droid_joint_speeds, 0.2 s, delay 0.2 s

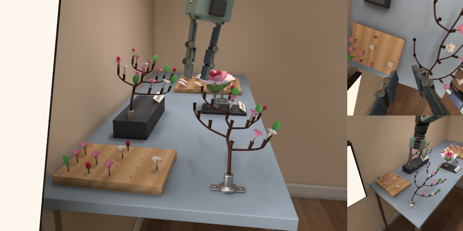R joints 25 25 -3 87 13 65 25, 533 -206 258, 15 12 -98, -83 -52 -19, 35. Torso joints 403. Base. Camera 472 582 401, 14 -94 -31, -99 -15 1

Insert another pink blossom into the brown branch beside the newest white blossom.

[-0.23, 0.39, 0.13, -0.41, -0.21, 0.01, -0.26, 0.75, 0.000, 0.000, 0.000, 0.00]
